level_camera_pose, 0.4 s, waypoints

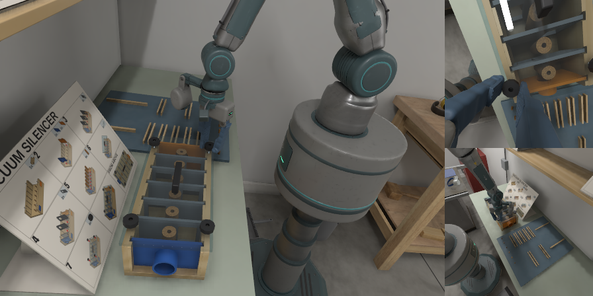R 21 490 694, -1 100 -1, -86 0 51, 29. Base. Camera 621, 8 58 81, 99 -14 0
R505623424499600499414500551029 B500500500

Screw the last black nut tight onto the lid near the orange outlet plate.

R507623425499600500454500589044
